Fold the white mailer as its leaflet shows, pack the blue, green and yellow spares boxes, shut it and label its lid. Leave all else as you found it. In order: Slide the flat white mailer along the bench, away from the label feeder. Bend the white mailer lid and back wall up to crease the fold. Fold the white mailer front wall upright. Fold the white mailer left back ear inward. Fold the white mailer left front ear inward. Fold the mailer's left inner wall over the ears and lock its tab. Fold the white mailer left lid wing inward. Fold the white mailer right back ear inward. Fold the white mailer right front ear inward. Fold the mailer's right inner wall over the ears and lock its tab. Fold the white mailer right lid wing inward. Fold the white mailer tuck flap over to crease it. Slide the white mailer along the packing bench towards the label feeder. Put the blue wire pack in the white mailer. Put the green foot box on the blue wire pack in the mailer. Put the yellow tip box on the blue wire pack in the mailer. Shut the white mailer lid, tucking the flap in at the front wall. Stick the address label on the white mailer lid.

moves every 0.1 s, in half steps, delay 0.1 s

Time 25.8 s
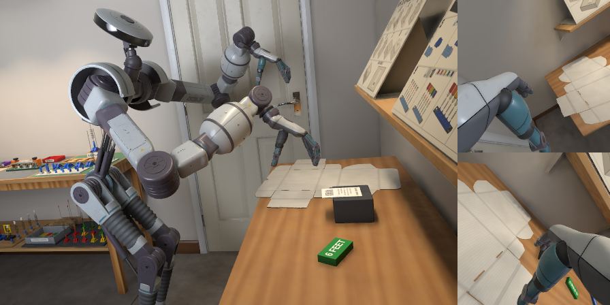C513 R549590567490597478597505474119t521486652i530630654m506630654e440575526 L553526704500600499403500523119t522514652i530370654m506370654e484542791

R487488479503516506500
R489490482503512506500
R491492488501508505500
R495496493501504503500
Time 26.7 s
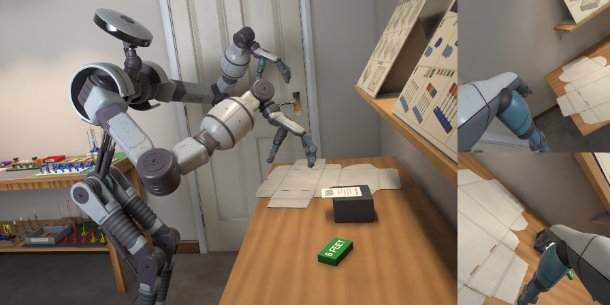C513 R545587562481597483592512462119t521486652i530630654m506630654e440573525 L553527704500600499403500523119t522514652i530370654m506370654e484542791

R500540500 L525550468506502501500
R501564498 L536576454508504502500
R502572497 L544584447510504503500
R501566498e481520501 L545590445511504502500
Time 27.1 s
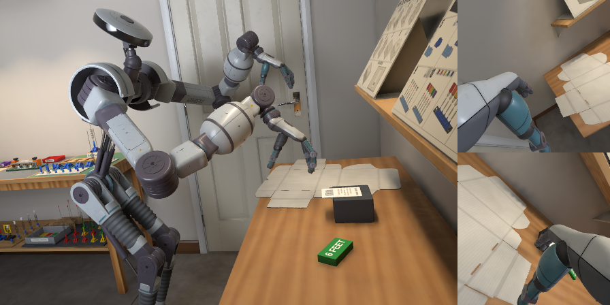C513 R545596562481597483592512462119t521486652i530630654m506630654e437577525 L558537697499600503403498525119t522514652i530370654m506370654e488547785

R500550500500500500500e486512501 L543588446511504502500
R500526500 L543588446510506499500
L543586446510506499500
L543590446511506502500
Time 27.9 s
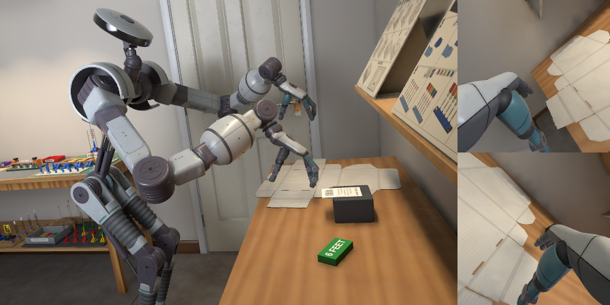C513 R545605562481597483592512462119t521486652i530630654m506630654e435578526 L575571677496598518405491530119t522514652i530370654m506370654e496559766

L541590450510506499500
L532598461507504500500
L522602474504502500500
L511594488
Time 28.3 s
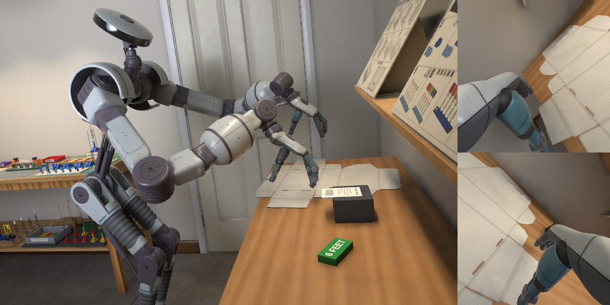C513 R545605562481597483592512462119t521486652i530630654m506630654e435578526 L583592667496597525406488532119t522514652i530370654m506370654e499566754

L506574497e486526501
L499544502
L499518502
hold
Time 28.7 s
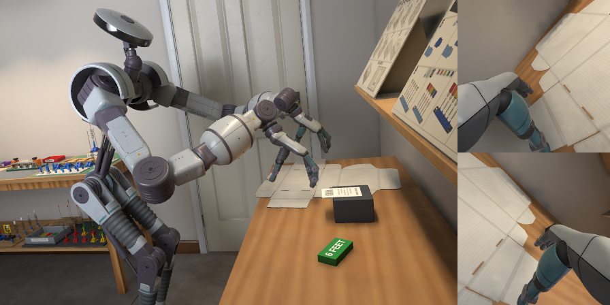C513 R545605562481597483592512462119t521486652i530630654m506630654e435579526 L584605666496597525406487532119t522514652i530370654m506370654e497569754

hold
hold
R500524500 L501522498
R501546498 L501544498
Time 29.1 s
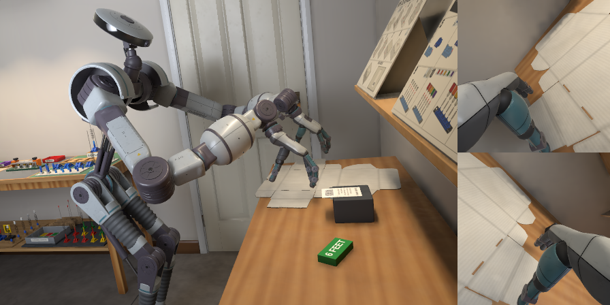C513 R546606562481597483592512462119t521486652i530630654m506630654e435579526 L585606666496597525406488533119t522514652i530370654m506370654e497570754

R501554498 L501554498
R504542498 L503542499
R500536500 L502536501
R497532501 L499532502
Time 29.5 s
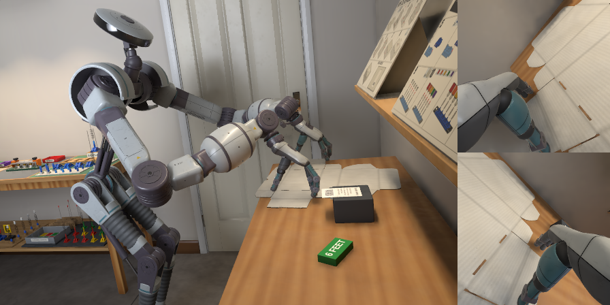C513 R546616562480597483592512462119t521486652i530630654m506630654e433582527 L585615665496597525406488532119t522514652i530370654m506370654e495574753

R500516500 L497518501
R500506500
L500506500
hold
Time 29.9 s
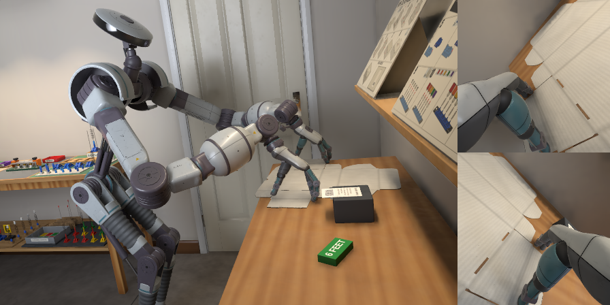C513 R545618562481597483592512462119t521486652i530630654m506630654e432583527 L585617665497597525406489533119t522514652i529370653m506370654e494575753

hold
R502506501
R502508501 Li502500500
R500508500
hold
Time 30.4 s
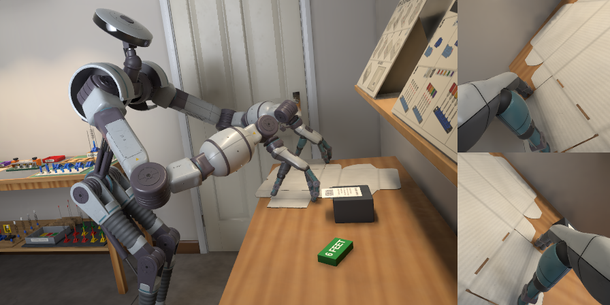C513 R545618562482597483592511462119t521486652i529630653m506630654e432584527 L585617665497597524406489532119t522514652i529370653m506370654e494575753

R501506498
Ri501500500
Li502501501
R495506504 L489506507
R483506513501498503500 L467506520502498501500e487498530
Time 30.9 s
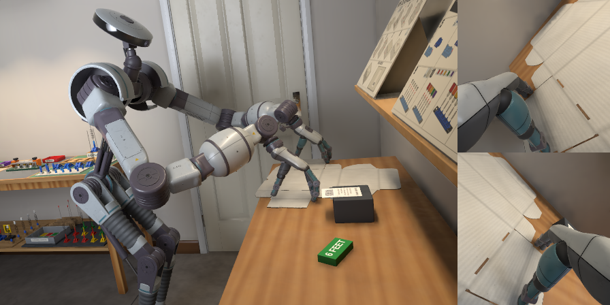C513 R545618562482597483592511462119t521486652i529631653m506630654e431584527 L584617666497597524406489532119t522514652i530370653m506370654e493575754

R469504526501494503500i502499500e488502493 L447504536502494501500
R459504539501492503500i502498501e483502493 L433504547501492503500i501502501
R456504544501492505500i502497501 L428502553501492505500
R455504546501492505500i501496502 L426504552502492504500i500502501
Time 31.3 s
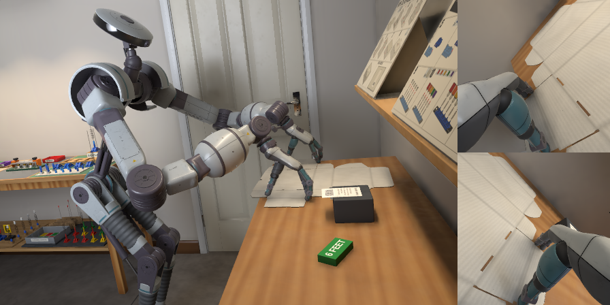C513 R538618568483597482594510466119t521486652i530632653m506631654e428585526 L572617674497597524405490528119t522514652i531369653m506370654e487575765

R456504544501490503500 L426504552502492504500
R454506543501490503500i501495502 L427504550501490503500
R458504540501492503500 L430504549500492504500i499502501
R463504536500494504500 L437504545502492504500
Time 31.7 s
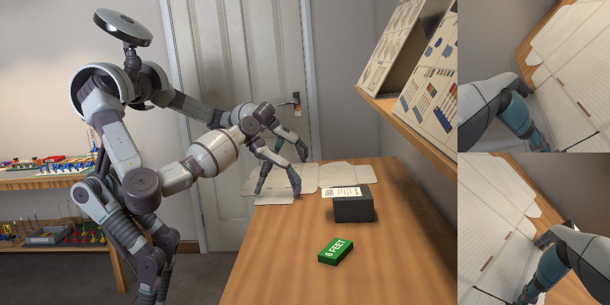C513 R530618577484597481595510472119t521486652i530630653m506631654e424587526 L558617683496597524403490523119t522514652i530371654m506370654e478575777

R476504525500494504500i500496501 L455502534502494504500e477488535
R488506514 L477502516
hold
Ri501497501
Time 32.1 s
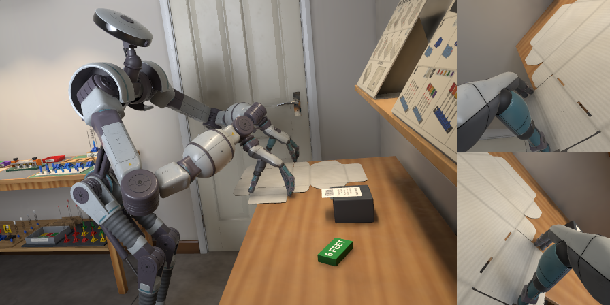C513 R527618580484597481596510474119t521486652i529630653m506631654e423588526 L552618688494597524403489520119t522514652i530371654m506370654e474573782

hold
R500500500502500504500 L500496500t500498501i500502501m500502500
R506476497504502505500 L504474498t500495501m500505500
R517448494506504506500e531480499 L504452493498504499500t500492501i500501500m500508500
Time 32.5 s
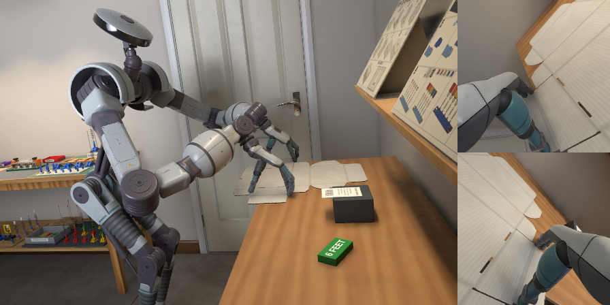C513 R527617580483597482596512474119t521486652i530628654m506630654e423587526 L552616688494597524403488520119t522512652i530373655m506372654e475573782

R527444490515512506500i500501500e536482502 L494450483495514497500t500490501m500510500
R531462486525520510500i500502499 L476470474491524495500t500489501m500511500
R532482481529524510500i500502499 L462488466490532494500m500511500
R534484481529524510500 L459492463488534493500t500496499m500511500
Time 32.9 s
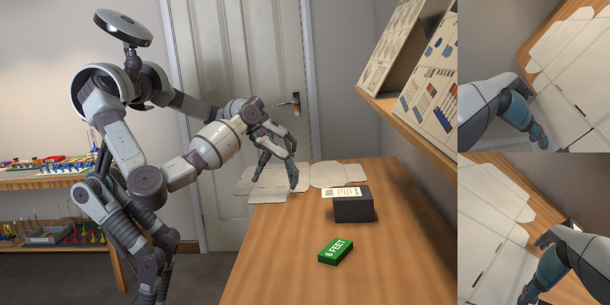C513 R533608578477597498591521465119t521486652i530626655m506630654e430585528 L548609683500598520407493535097t522498655i530377656m506385654e474571785

R533490482529524510500 L457496463486536492500t500498498m500511500
R533490482532524509500i500505498 L455500462486536492500t500495499m500511500
R532490481530526508500 L455500462486536492500t500492499m500511500e475486532
R532490481530526508500 L457500463486536492500t499490500m500511500
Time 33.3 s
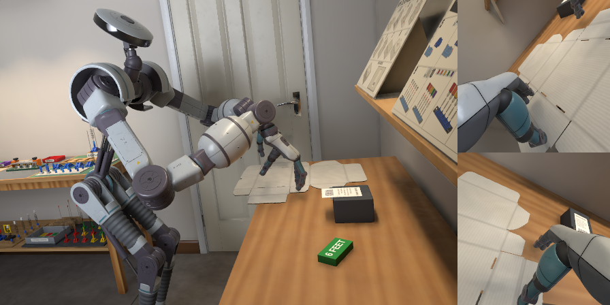C513 R539606576472593523582536456119t521486652i530624655m506630654e434587532 L540608675510599511418502557084t522493653i530378656m506399654e469569791

R532490481529526510500 L457498463486536492500t499489500m500505500
R532492481529524510500 L457500463486536492500t500489500m500504500
R532492481530524508500 L457500463486536492500t500490500
R531492483530524508500 L457500463485536494500t500497500i500501500m500503500
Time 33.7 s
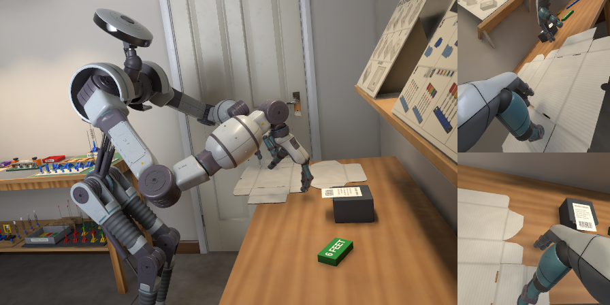C513 R545603573472583547571551452119t521486652i530624655m506630654e438588536 L531608667517598498435513575068t521480653i530378656m506406654e465567795

R529492482529526510500 L458500462485536494500t500503500i500496499m500501500
R529492482527526509500e515498513 L458500464486536492500t500501500i500498498
R530494485528526507500e510486494 L458502464486536492500t500498500i500500498
R530492485530524508500e509482489 L457500463488538493500t500497500i500507499
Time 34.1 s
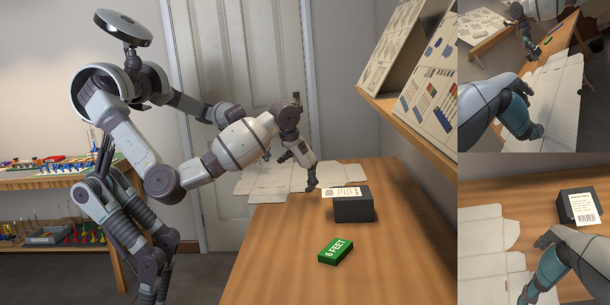C513 R552601571477570568559566453119t521486652i530624655m506630654e441587538 L523607659521597485457523587067t521480653i530379655m506407654e462565798

R529494482530524508500 L458500462488538493500t500497500i500509500
R529494482530526508500 L459500463488536493500i500510500
R527494486529526510500 L463502465485534494500i500510500
R526494487529526510500 L465506468487532495500i500510500
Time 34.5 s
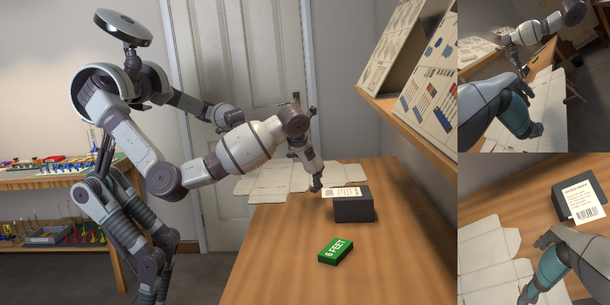C513 R558599568486552584546579459119t521486652i530624655m506630654e444586539 L514607651521593472482532593058t521478653i530391655m506407654e463563799

R529494487529524510500 L474526478490524497500i500510500
R527496486530524508500 L485548487495514497500i500511500
R529494487530526508500 L494560494t500499500i500501500m500501500
R527496490529526510500 L498560499t501487498i500506499m500504499
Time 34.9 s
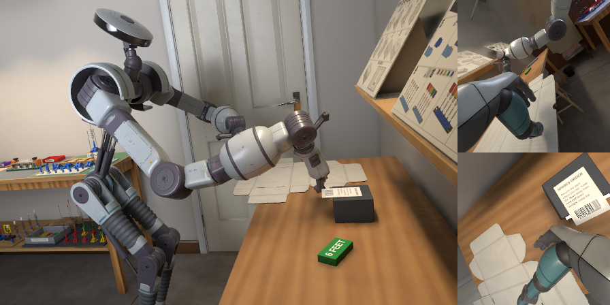C513 R564597566499533595534589470119t521486652i530624655m506630654e447587543 L511615647520592465493537593052t521477653i529402655m506407654e464564798

R527502497527522509500 L500556500t500501500i500502500m500499500
R525514510524518507500 L500554500t500503500i500505500m500498500
R519530527514512504500 L500534500
R515536546 Lt500505501
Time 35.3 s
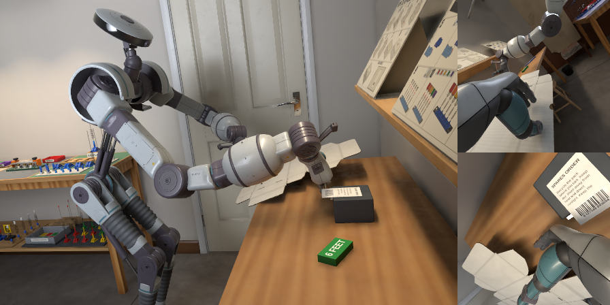C513 R570598567510517598526595481119t521486652i530624655m506630654e448589548 L511624647520592465493537593049t521476653i529406655m506407654e462568796

R515528566500502500500
R518510577
R518502580
R515502569 L502498501
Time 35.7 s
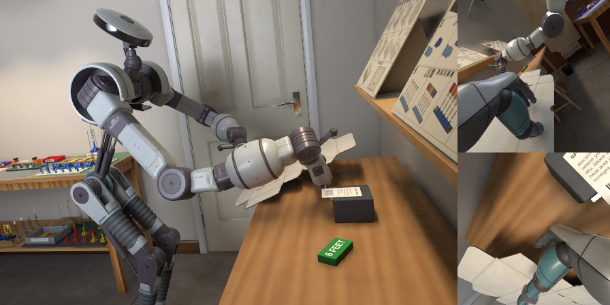C513 R573602582511517598526595481119t521486652i530624655m506630655e449593555 L510624647520592465493537593051t522478654i529406655m506407654e462568797

R510502543 L501480498
L501456498t499501500
R500500500 L501436498
Ri500506498 L505430499502502501500t499500499e519468507
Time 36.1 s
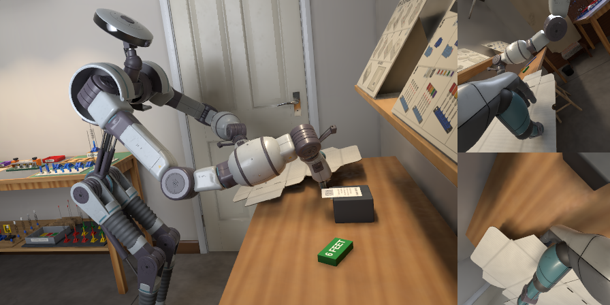C513 R574602587511517598526595481119t521486652i530624655m506629655e450594558 L511617647520592465493537593052t521479654i529406655m506407654e463565797

Ri500507498m500502500 L521442500508500502500t500499499e528472495
Ri500507498 L539460500514498504500t500499500e538482483
Ri500506498 L564484500523496504500t500499500
L583500500532494505500
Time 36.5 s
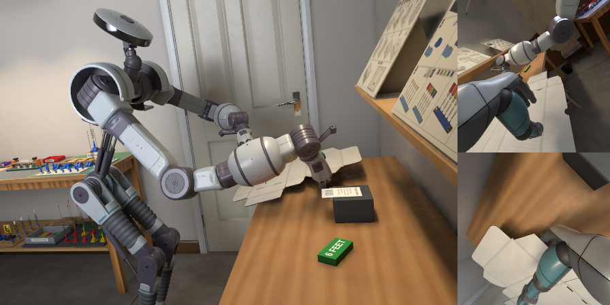C513 R574602587511517598526595481119t521486652i530631653m506630655e450594558 L518608648519595474492528596051t521478653i529406655m506407654e470562794

Rm499501499 L595508500536494505500
Ri499500500 L592510500535494504500
Ri500499500 L578512501530496504500
Ri500498501 L559518502524496502500
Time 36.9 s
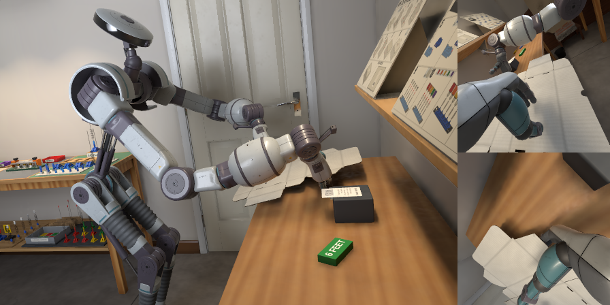C513 R574602587511517598526595481119t521486652i529632653m506629654e450594558 L536611649516599497488505599050t521477653i529406655m506406654e484562782

Ri500498501 L532530500
Rm500503500 L512544500505498499500e505508487
Ri500498501 L502546501
L500538500
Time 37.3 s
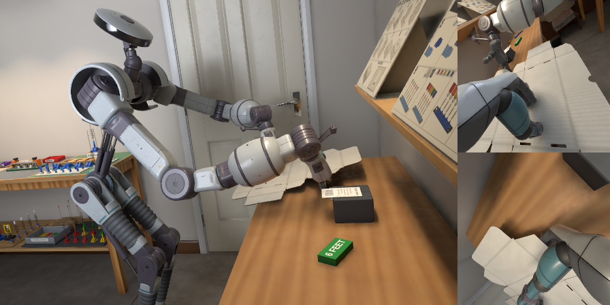C513 R574602587511517598526595481119t521486652i530631653m506630655e450594558 L540617649516599503486499599050t521477653i529407654m506407654e486563778

L499532502502500501500i501500500
Ri500498500 Li501499501
Ri500498501
Li502498501
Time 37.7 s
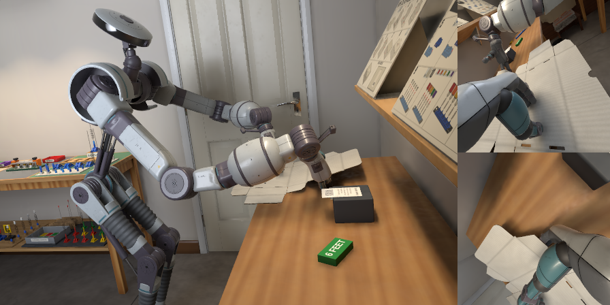C513 R574602587511517598526595481119t521486652i530629653m506631655e450594558 L540617648516599501486501599049t521477653i529409654m506407654e486563778

Li502497501
Li502497502
Rm499501499 Li502497502
R506504501
hold
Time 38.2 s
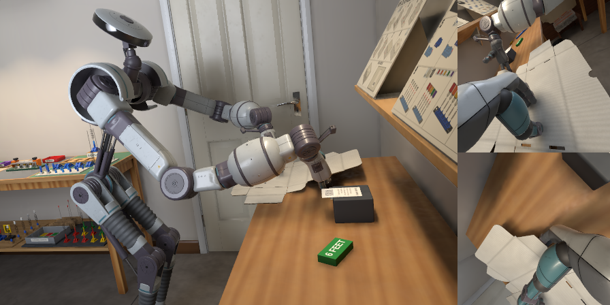C513 R574602587511517598526595481119t521486652i530630654m506630654e450594558 L540617648516599501486501599049t521477653i529409654m506407654e485563778

Li502496501
Ri501499500 Li502495501
hold
Ri501500500m500503500 Li502495502
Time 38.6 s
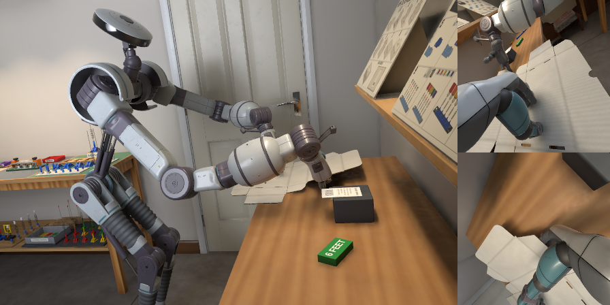C513 R574602587511517598526595480119t521486652i530629654m505629654e450594558 L540617648516599501486502599049t521477653i530408654m506407654e485563778

Li502495502
R502502501501498498500 Li502494502
R491500504502490492500i500499500
R479500509506482485500m501503499
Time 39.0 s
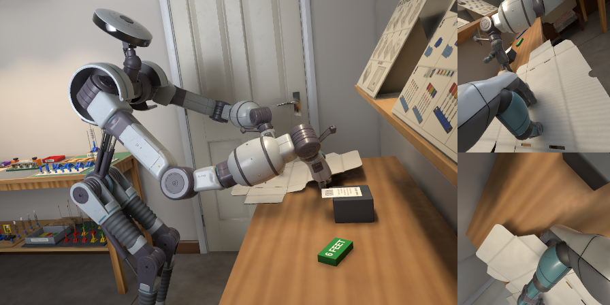C513 R573601588509517598528594481119t521486652i531630653m505631655e450594558 L540617648516599501486502599049t521477653i530408655m506407654e485563778

R470498512508476479500i500498500
R467494513509472477500i499496501m500501500 Li502493501
R466492515507470476500i499495501m500499500
R467488513508472474500i499492502m500498500 Li502492501
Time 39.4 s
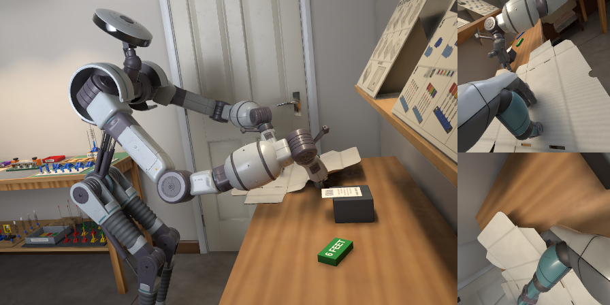C513 R566600590493512599545589492119t521486652i530630653m506633654e447596557 L540617648516599501486502599049t521477653i530408655m506407654e485563778

R473478507509474473500i499490503m500498500
R477468503509474473500i500489503
R479462500509474473500i500488503
R477460500508476470500i500489503 Li502492501
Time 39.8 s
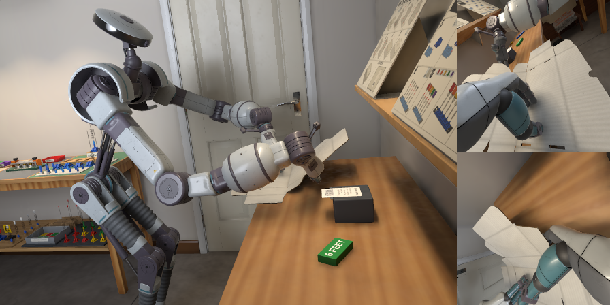C513 R559594591478510597561579506119t521486652i529623655m506631654e446597557 L540617649516599501486502599049t521477653i530408654m506407654e485563778

R468460500506478469500i500490503
R458462501503480467500i501491502 Li502491501
R451464501501480466500 Li502492502
R444468505500480468500i501495501
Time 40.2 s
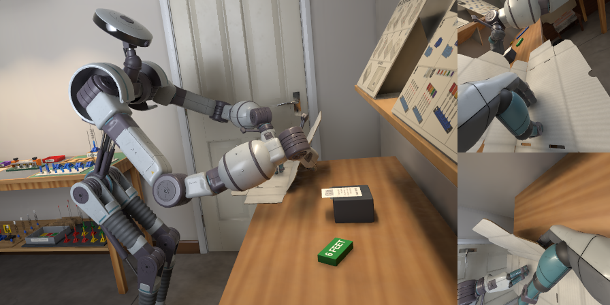C513 R550586591467515593576562517117t522486652i530617657m506631654e442599556 L540617649516599501486502599050t521477653i530407654m506407654e485563778

R437478510498482471500 Li502492502
R430488513498484476500i500499500e448526486
R426496515497484477500i500499500e437518466
R436500514497486482500i500500499e442512464 Li502491501
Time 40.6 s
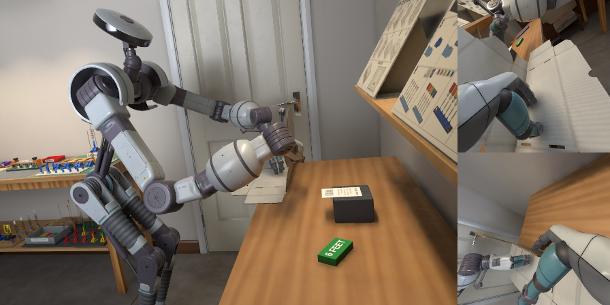C513 R536583593460524588584547525118t522486652i530618656m506631654e432604552 L540617649516599501486502599050t521477653i530408655m506407654e485563778

R464508509499494495500i500499500e465506480
R498516508499502509500i500499500 Li501491501
R528522504496510523500
R545530503494516531500m500499501
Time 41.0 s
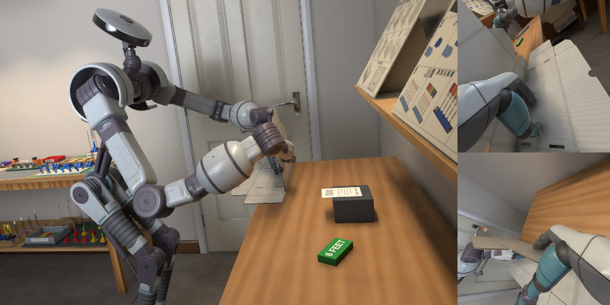C513 R533585595460525588583550524118t522486652i530618656m506631654e428604549 L540617649516599501486501599050t521477653i530407654m506407654e485563778

R552530502494520534500
R551532504494522534500
R544532504494522531500m499499500 Li502490501
R536534505494524531500i499499500
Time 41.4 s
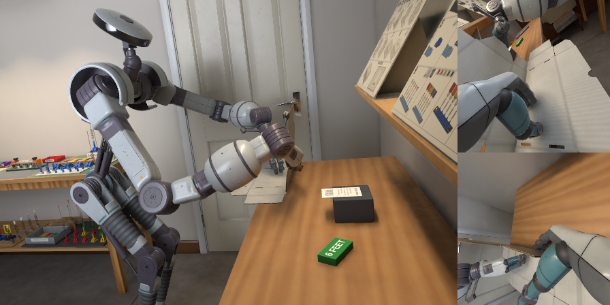C513 R542590596468521592572569510118t522486652i530619656m506630655e433601550 L540617649516599501486501599050t521477653i530407654m506407654e485563778

R529538505494526531500 Li502490502
R527538506493526528500
R527536506493526528500m500501500
R524530498492524526500
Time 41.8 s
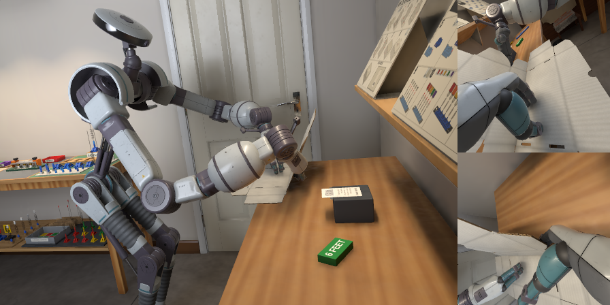C513 R548597597480520596557582495117t522486652i529619656m505630655e434602551 L540617649516599501486501599050t521477653i530407655m506407654e485563778

R515520474494516518500
R504506445497508510500i500498501
R495496414500504504500
R491490400
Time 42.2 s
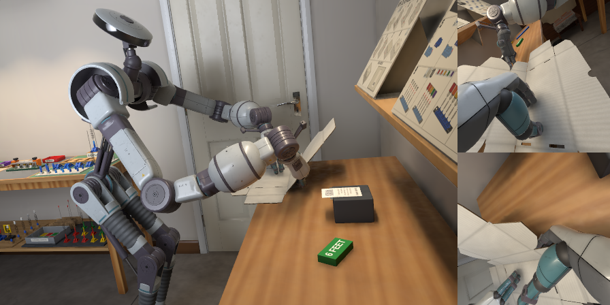C513 R549599588486520597549586489118t522486652i529618656m505630655e434599547 L540617649516599501486502599050t521477653i530407655m506407654e485563778

R491490404i500498501 Li502490501
R494492427i500503499
R497498461i500510498
Ri500511497
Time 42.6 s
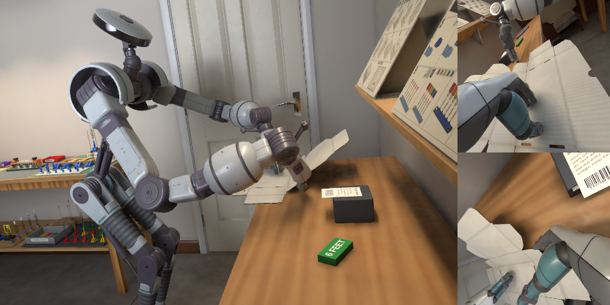C513 R547597573486520597549586489118t522486652i529618657m505631655e432595541 L540617649516599501486501599050t521477653i530408655m506407654e485563778

hold
Ri500506498
hold
hold
R504504498
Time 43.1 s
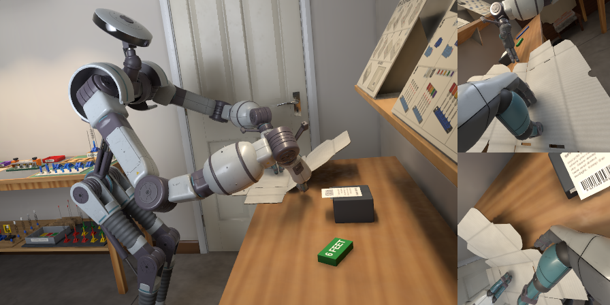C513 R547597573486520597549586489119t522486652i529627654m505631655e432595541 L540617649516599501486501599050t521477653i530407655m506407654e485563778

R504506498
hold
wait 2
R469502505502504501500t500507501i500499500m501497500 Li502489500
R433502512503508502500t500509501i500495500m501494500
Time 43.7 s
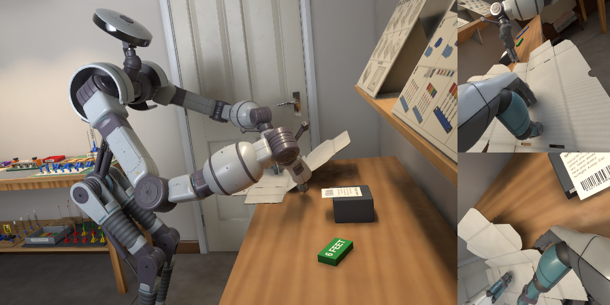C513 R547597573486520597549586489119t522487652i529627655m505631655e430596541 L540617649516599501486501599050t521477653i530407655m506407654e485563778

R400506521505512503500t500508501i500493500m500491500
R390504526508514502500m500497500
R383508530508514502500t500508501i500502499m500499500e370556513 Lt500498500i500497501
R383508530508514502500t500501500i501505499m500499500e371550520 Lt501494500i500501501m500501500
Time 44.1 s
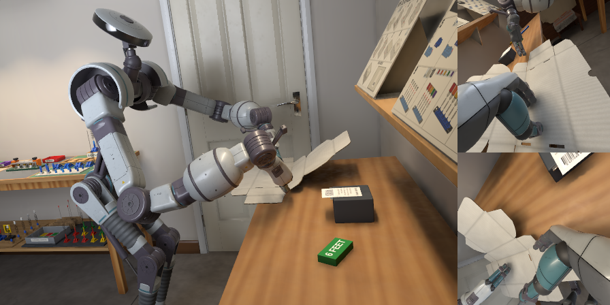C513 R527597578495517598547587487104t522496653i529618655m506623655e407607541 L540618649516599501486501599050t521477653i530406653m506407654e485563778

R382510531510514503500t500501500i501500499m500495500 Lt501491499i500504500m500502499
R382510531511514502500 Lm500503500
R381510533510512503500i500497500m500496500 Lt501496500m500502500
R382510536508512502500t500511501i500495501m500497500e366522540 Lt500501500i501501501
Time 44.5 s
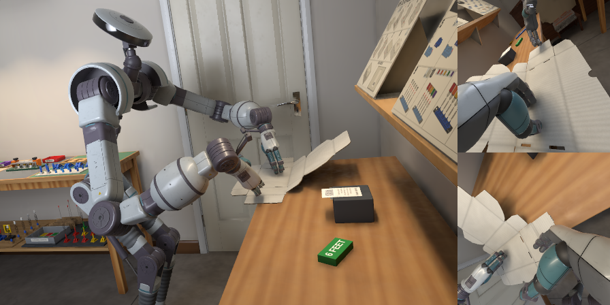C513 R503598584506512599545588486100t522498653i530619654m506619655e379615546 L540618648516599501486501599041t521470652i529409653m506409654e486563778

R386514540508512502500t499500500i500499500m500499500e368520553 Lt500503500m500499500
R395520550508510502500e372516562 Li501500501
R414530568506506501500 Lt500504500
R437544584 Li501499501
